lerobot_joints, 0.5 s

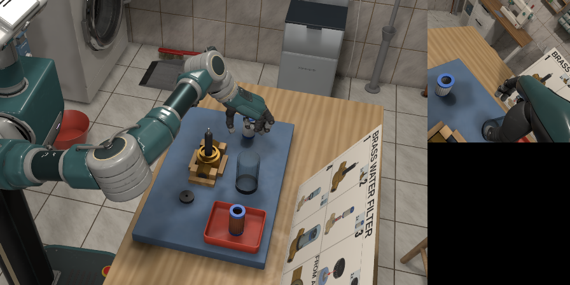R joints 110 15 -95 90 -104 74 -113, 583 100 172, 0 0 -100, 98 20 0, 56, tips 15 11 124, 24 83 126, 6 82 125, -10 40 66, -22 39 59. Torso joints 605. Camera 628 -849 1061, -9 70 -70, 99 15 1
{"j1.pos": 110.2, "j2.pos": 15.3, "j3.pos": -95.1, "j4.pos": 89.8, "j5.pos": -104.0, "j6.pos": 74.1, "j7.pos": -113.5, "grip.pos": 59, "thumb_x.pos": 15.2, "thumb_y.pos": 11.0, "thumb_z.pos": 124.2, "index_x.pos": 24.1, "index_y.pos": 82.5, "index_z.pos": 125.6, "middle_x.pos": 6.4, "middle_y.pos": 82.4, "middle_z.pos": 125.3, "ring_x.pos": -9.9, "ring_y.pos": 40.0, "ring_z.pos": 66.1, "little_x.pos": -21.5, "little_y.pos": 39.3, "little_z.pos": 59.4, "t1.pos": 604.7}

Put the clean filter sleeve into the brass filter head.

{"j1.pos": 106.5, "j2.pos": -1.2, "j3.pos": -94.0, "j4.pos": 75.1, "j5.pos": -105.2, "j6.pos": 70.8, "j7.pos": -117.3, "grip.pos": 59, "thumb_x.pos": 15.3, "thumb_y.pos": 11.1, "thumb_z.pos": 124.2, "index_x.pos": 24.1, "index_y.pos": 83.0, "index_z.pos": 125.6, "middle_x.pos": 6.4, "middle_y.pos": 82.5, "middle_z.pos": 125.3, "ring_x.pos": -9.9, "ring_y.pos": 40.1, "ring_z.pos": 65.6, "little_x.pos": -21.4, "little_y.pos": 39.4, "little_z.pos": 59.4, "t1.pos": 604.3}
